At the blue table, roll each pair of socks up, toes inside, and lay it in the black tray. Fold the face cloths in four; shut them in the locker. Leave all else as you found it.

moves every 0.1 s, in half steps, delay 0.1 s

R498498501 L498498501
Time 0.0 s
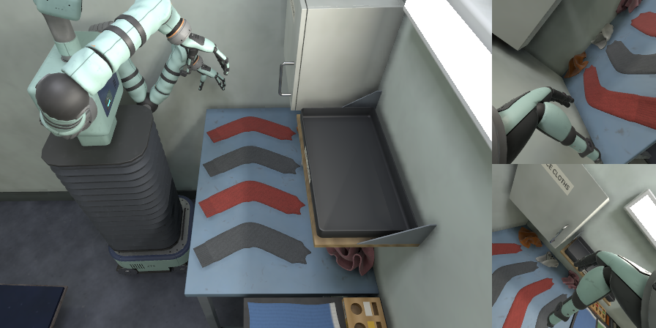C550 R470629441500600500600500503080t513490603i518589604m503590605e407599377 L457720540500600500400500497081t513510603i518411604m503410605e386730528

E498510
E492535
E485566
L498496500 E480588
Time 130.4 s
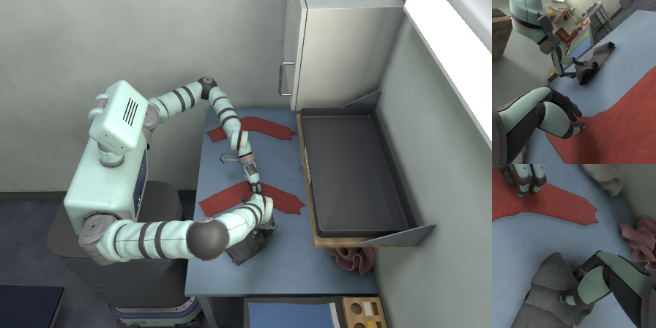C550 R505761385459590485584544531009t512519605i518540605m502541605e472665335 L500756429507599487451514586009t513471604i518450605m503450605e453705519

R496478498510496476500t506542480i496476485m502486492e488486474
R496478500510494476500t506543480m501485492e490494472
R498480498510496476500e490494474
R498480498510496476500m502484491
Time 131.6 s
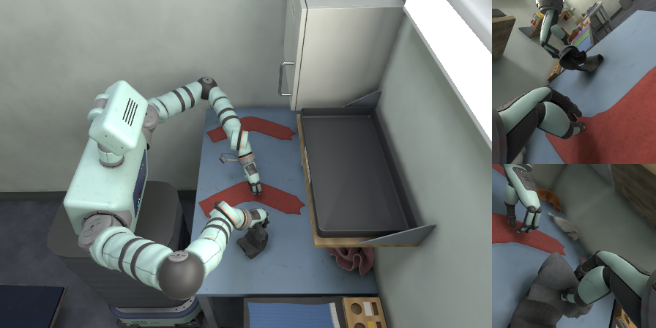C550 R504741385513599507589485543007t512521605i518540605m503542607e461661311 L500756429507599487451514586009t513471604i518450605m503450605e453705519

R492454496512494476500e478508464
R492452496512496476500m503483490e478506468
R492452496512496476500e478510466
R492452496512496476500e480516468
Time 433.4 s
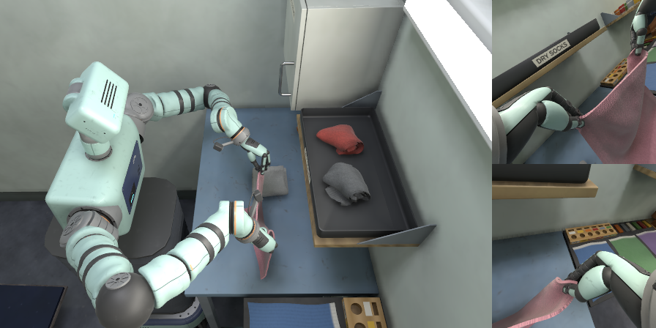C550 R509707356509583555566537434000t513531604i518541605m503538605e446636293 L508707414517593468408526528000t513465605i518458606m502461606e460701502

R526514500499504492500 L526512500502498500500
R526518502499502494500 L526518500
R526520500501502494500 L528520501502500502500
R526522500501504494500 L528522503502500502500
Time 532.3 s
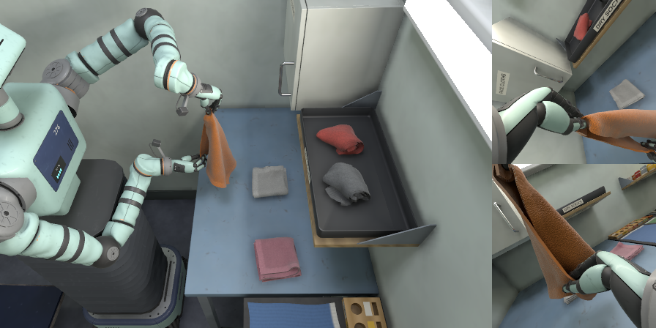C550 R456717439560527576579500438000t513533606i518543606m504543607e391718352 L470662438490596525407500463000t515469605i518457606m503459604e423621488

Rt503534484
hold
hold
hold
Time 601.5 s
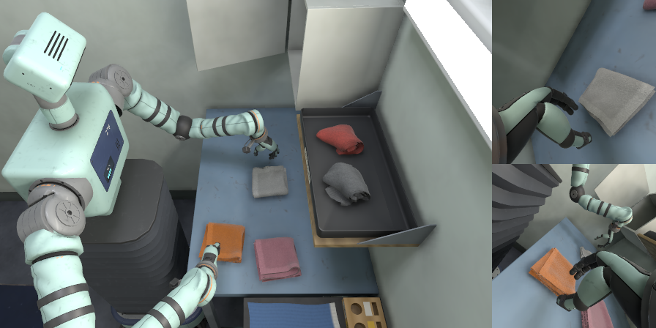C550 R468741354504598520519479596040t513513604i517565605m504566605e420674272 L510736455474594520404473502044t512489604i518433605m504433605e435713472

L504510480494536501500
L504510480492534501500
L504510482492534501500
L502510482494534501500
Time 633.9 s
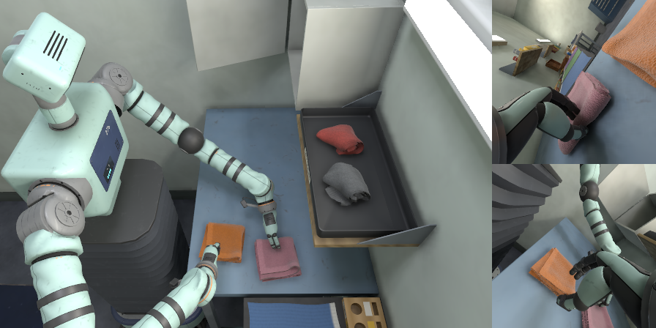C550 R468741354504598520519479596040t513513604i517565605m504566605e420674272 L517762379525594475487529595020t512478605i518445606m503445606e446703446

L498500500482500496500t500494499i500507499
L498502502478500496500i500507500m500506500
L498502502480500498500t501494500i500502500m500506500
L498502502488500499500t501494500i500501499m500506499
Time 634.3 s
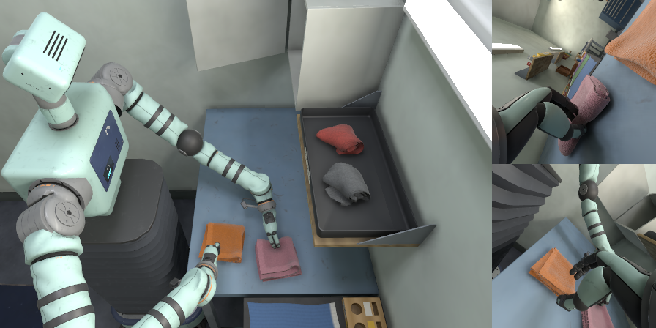C550 R468741354504598520519479596040t513513604i517565605m504566605e420674272 L518762378527588461487543589013t511475605i518450606m503450606e445704444

Lt502498500i500502499m500504499
Lt502489497i500511497m501506497
Lt503480492i499518494m501509495
Lt505472487i498522491m501512494
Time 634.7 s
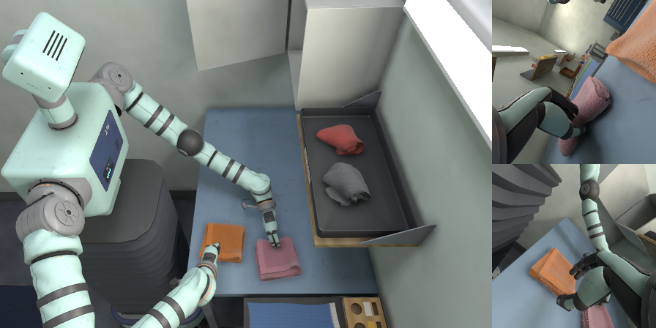C550 R468741354504598520519479596040t513513604i517565605m504566605e420674272 L518762378527587458488546588010t511474605i518451606m504452606e446703443

hold
hold
hold
L496492504t504473488e501506514
L496484502i497518491
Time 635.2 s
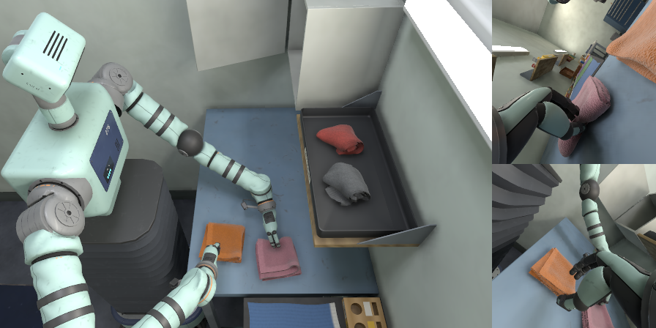C550 R468741354504598520519479596040t513513604i517565605m504566605e420674272 L518762378527587458488546588006t512472604i519454605m504453605e446703443

L498480502m500511495
L498478500i497518492
L496478500t503479492i498514494m500508497
L496476500t502486496i498509497m499506498
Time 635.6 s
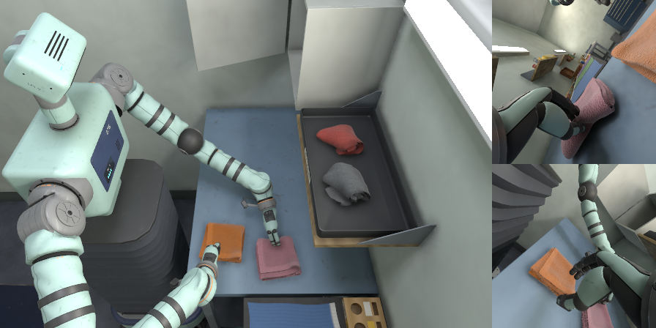C550 R468741354504598520519479596040t513513604i517565605m504566605e420674272 L518759378527587458488546588005t512472604i519455605m504454605e445705447

L496474498
L497472494
L497472494t502484495i498510496
L497472494
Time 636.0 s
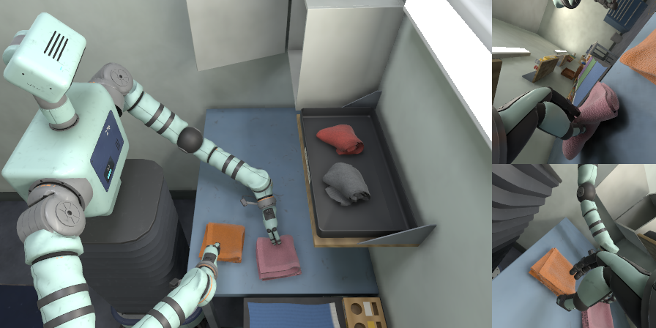C550 R468741354504598520519479596040t513513604i517565605m504566605e420674272 L518754376527587459488546588007t511474605i518455606m503454606e444706450

L497472494
L497472494
L497472492
L497470492
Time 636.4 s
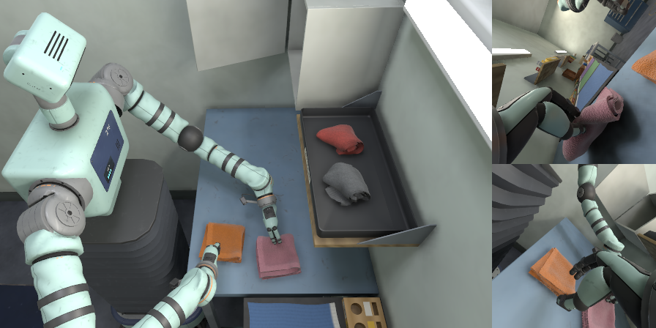C550 R468741354504598520519479596040t513513604i517565605m504566605e420674272 L517748375527587458488546588006t511474605i518456606m503454606e445706451

L497470494
L497470494
L497466492502500500500
L495460491506500503500
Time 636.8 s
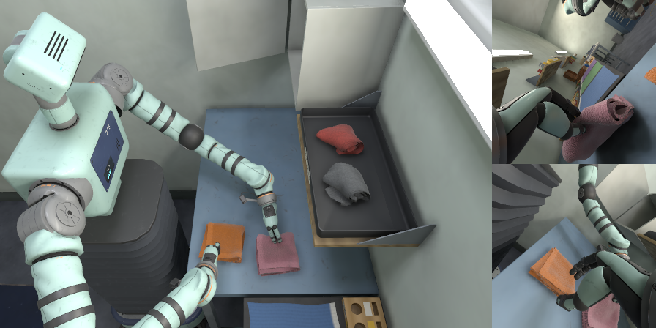C550 R468741354504598520519479596040t513513604i517565605m504566605e420674272 L517743372527587458488546588006t511474605i518456606m503454606e446705453

L493456491506502503500
L495454491506502503500
L495456491506502503500
L493456491506500503500
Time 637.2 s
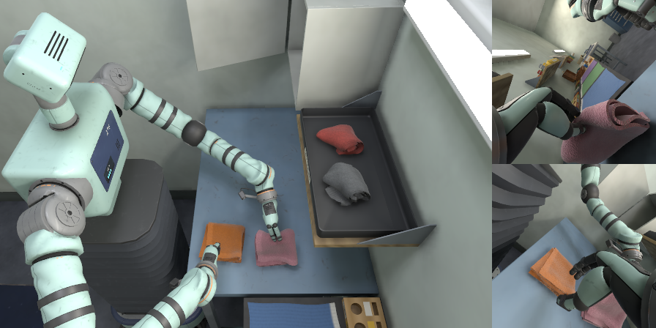C550 R468741354504598520519479596040t513513604i517565605m504566605e420674272 L517734370525589462487542590006t511474605i518456606m503454606e449702454

L493456491506500503500
L495456491506502503500
L495456491506502503500
L493458491506500503500
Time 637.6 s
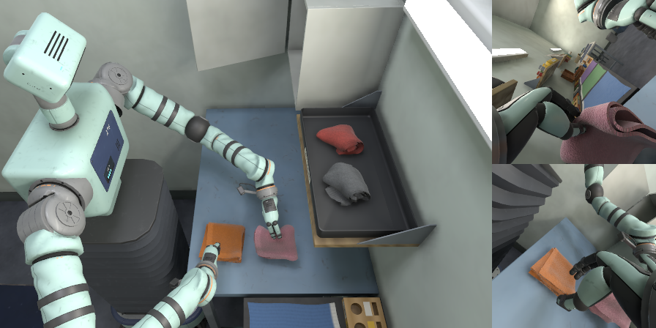C550 R468741354504598520519479596040t513513604i517565605m504566605e420674272 L516725368523591466487537592006t511474605i518456606m503454606e452697455

L494474495
hold
L498496504
hold
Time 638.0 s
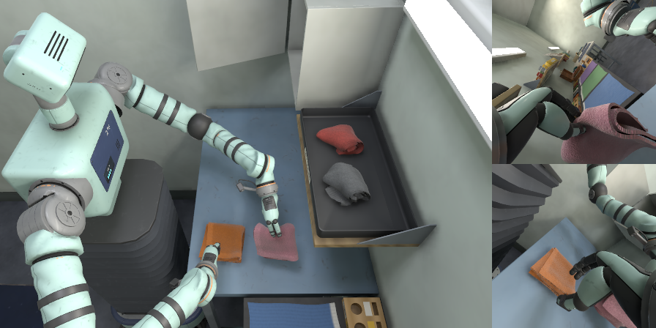C550 R468741354504598520519479596040t513513604i517565605m504566605e420674272 L515720367522592469487534593006t511474605i518456606m503455606e455695455

hold
hold
hold
hold
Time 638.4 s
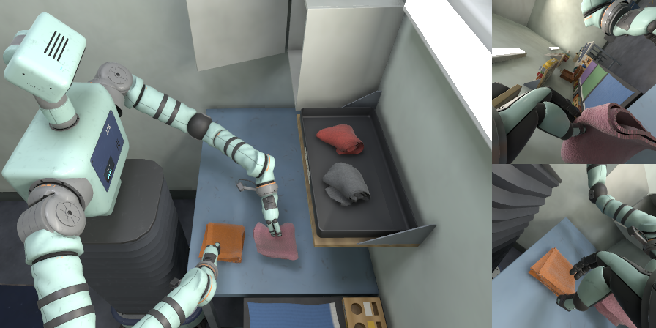C550 R468741354504598520519479596040t513513604i517565605m504566605e420674272 L515720367522592469487535593006t511474605i518456606m503455606e455695455

hold
L498496502
hold
hold
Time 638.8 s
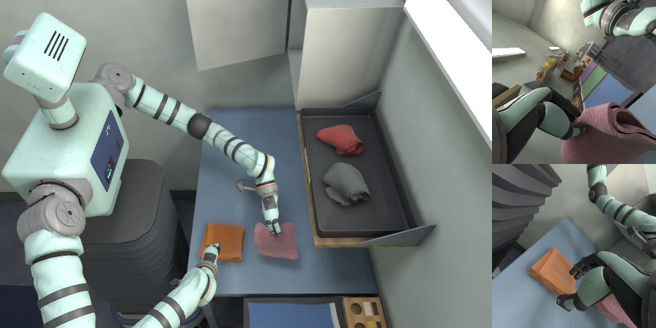C550 R468741354504598520519479596040t513513604i517565605m504566605e420674272 L515720367522592469487535593006t511474605i518456606m503455606e455695455

hold
hold
hold
hold
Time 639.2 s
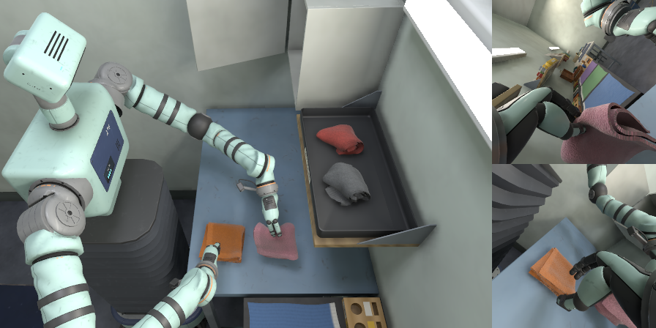C550 R468741354504598520519479596040t513513604i517565605m504566605e420674272 L515720367522592469487535593006t511474605i518456606m503455606e455695455

hold
hold
hold
hold
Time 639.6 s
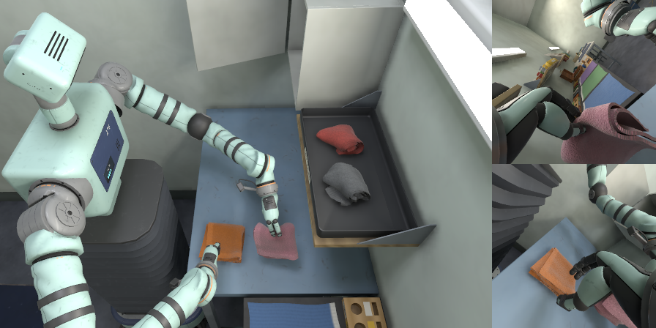C550 R468741354504598520519479596040t513513604i517565605m504566605e420674272 L515720367522592469487535593006t511474605i518456606m503455606e455695455

hold
hold
hold
hold
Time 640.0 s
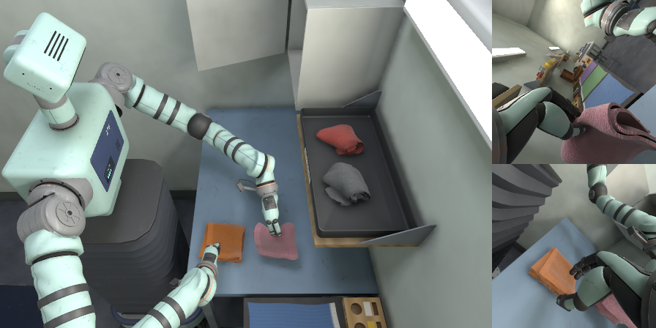C550 R468741354504598520519479596040t513513604i517565605m504566605e420674272 L515720367522592469487535593006t511474605i518456606m503455606e455695455

hold
hold
hold
hold
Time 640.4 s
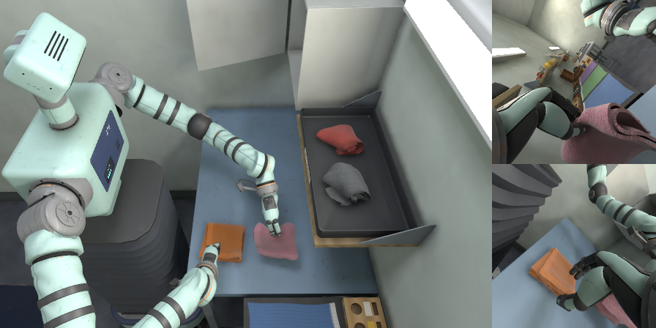C550 R468741354504598520519479596040t513513604i517565605m504566605e420674272 L515720367522592469487535593006t511474605i518456606m503455606e455695455

Le499502492
Le486516477
Le477526464
Lt503482494i499510496m501506497e476526460
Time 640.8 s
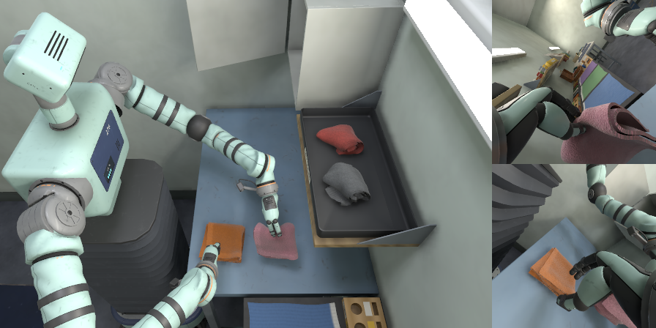C550 R468741354504598520519479596040t513513604i517565605m504566605e420674272 L515720367522592469487535593006t511474605i518456606m503455606e453696453

Lt503480493i499512495m501507497e478520462
Lt503481494i499511496
Lt503484495i499509497m501506498
Lm501505498
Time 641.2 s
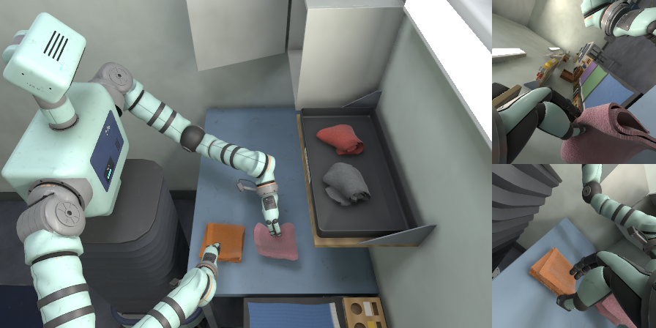C550 R468741354504598520519479596040t513513604i517565605m504566605e420674272 L515720367522592469487535593006t511474605i518456606m503455605e448701446

Lt503483495
Li499509496m500506497
hold
hold
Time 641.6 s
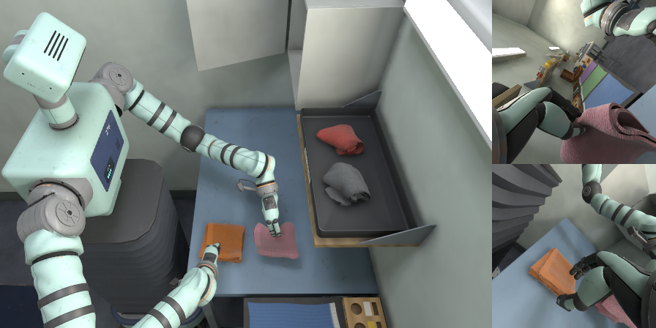C550 R468741354504598520519479596040t513513604i517565605m504566605e420674272 L515720367522592469487535593006t511475605i518457606m504455606e448701446

hold
hold
hold
hold
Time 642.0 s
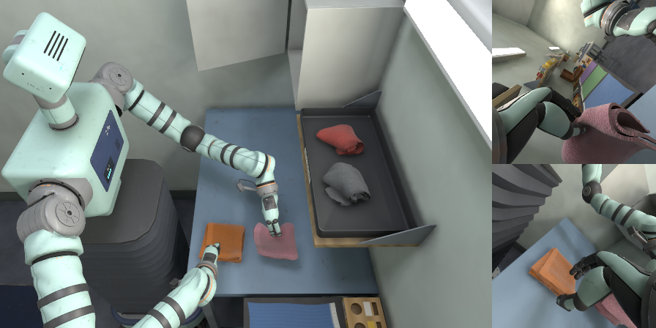C550 R468741354504598520519479596040t513513604i517565605m504566605e420674272 L515720367522592469487534593006t511474605i519456606m503455606e448701446

hold
hold
hold
hold
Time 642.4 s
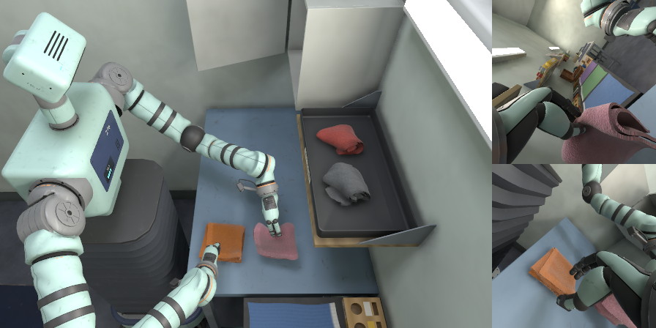C550 R468741354504598520519479596040t513513604i517565605m504566605e420674272 L515720367522592469487534593006t511474605i519456606m503455606e448701446

hold
hold
hold
L496484524500494502500e506500527
L492472545500488504500e510500559
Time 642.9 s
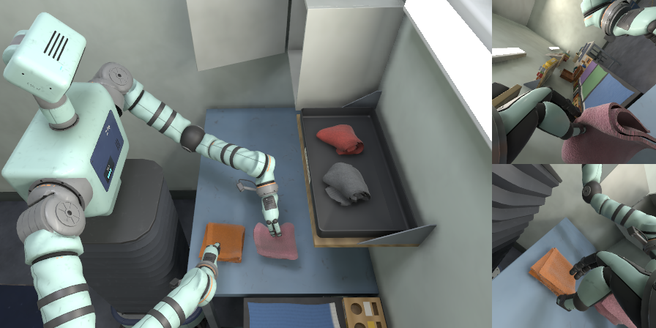C550 R468741354504598520519479596040t513513604i517565605m504566605e420674272 L515719367522593469486534593006t511474605i519456606m503455606e448701446

L491468553498486504500t503482494i498510496e513494572
L491468551498486504500t503479493i498512495m501507497e514486570
L491468551497488506500t504476491i498514494m501508496e507488557
L491470549497488506500t504474490i498515493m501509496
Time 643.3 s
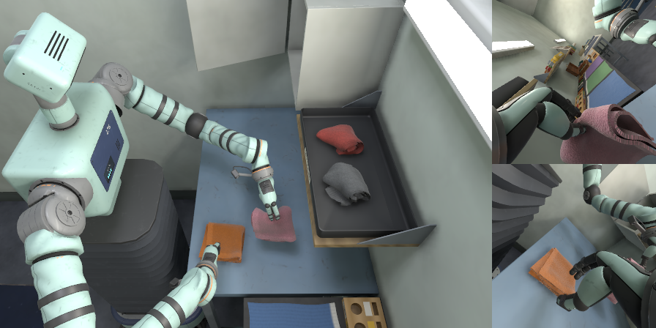C550 R468741354504598520519479596040t513513604i517565605m504566605e420674272 L514713378523593471475535590006t511474605i518457606m503455606e450700461

L491470549499486506500t505471488i498517492m501509495
L491470549499486506500t506469487i500518491m500510495
L493468552498486504500m500510495
L493468552498486504500i498518491
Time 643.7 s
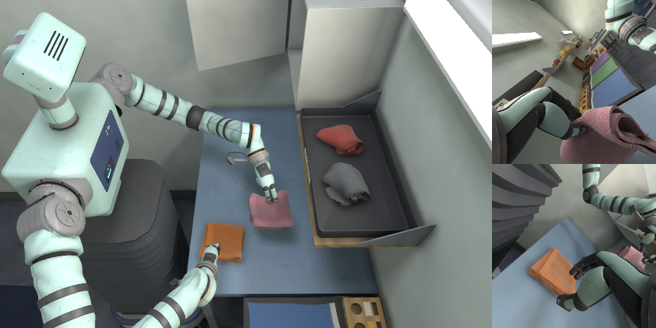C550 R468741354504598520519479596040t513513604i517565605m504566605e420674272 L512707389522593472464535587005t510474605i518457605m503456605e449700471

L491470551499488506500
L491470551499486506500m502511495
L493464552498484502500t506469486
L493462550496484498500
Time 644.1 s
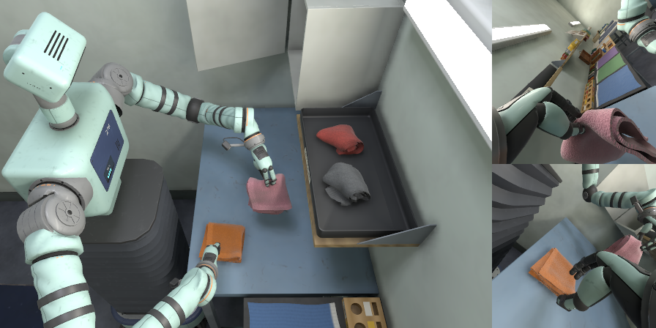C550 R468741354504598520519479596040t513513604i517565605m504566605e420674272 L511701400522594473454534582004t509474605i518458605m505456606e448698479

L493460550496484498500
L493460552496482498500t506471488i498516492m497510495e487498529
L493460552494482497500t506473489i498515493m497509495e487500527
L493462550496482498500t506471488i498516492m498510495e487494529
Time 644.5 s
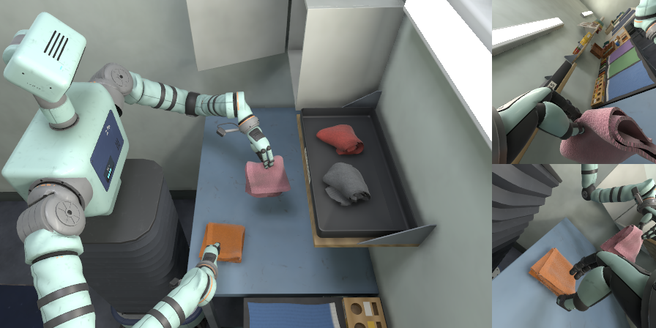C550 R468741354504598520519479596040t513513604i517565605m504566605e420674272 L510692411528592473444538574004t508473605i518458605m505456606e445698487

L493460550496482498500t508469487i498518491m500511494e489490529
L491460551496482498500t507475491i499514494m500509496
L491462551496482498500t506483495i499509496m501506497
L493460550496482498500t506482495m503506497
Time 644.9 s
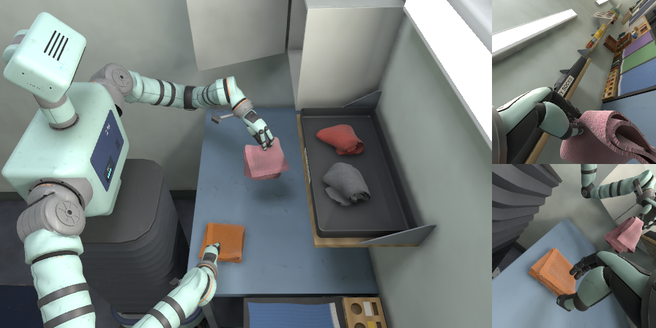C550 R468741354504598520519479596040t513513604i517565605m504566605e420674272 L509684423533591475435541564004t507474605i517458605m501456606e442696494

L493460550496482498500m502507497
L493460550496484498500
L493460550496484498500
L493464548496482498500e492488519
